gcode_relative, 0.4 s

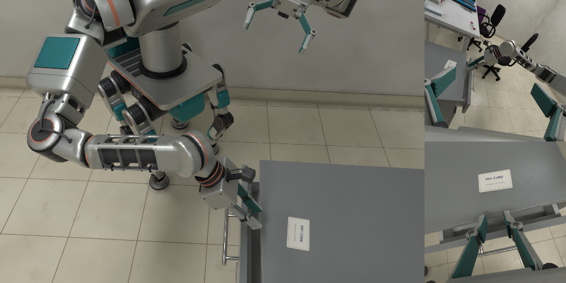R 797 -260 153, 42 40 -82, 68 -73 -1, 34. L 571 6 433, 42 -86 -29, -82 -50 28, 144. Camera 1079 -640 919, -51 44 -73, 65 76 0

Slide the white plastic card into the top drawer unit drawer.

T1 G91 G1 X54.4 Y39.7 Z0.0 A0.3 B-0.4 C-2.8 S34.1
T2 G91 G1 X0.0 Y0.1 Z0.0
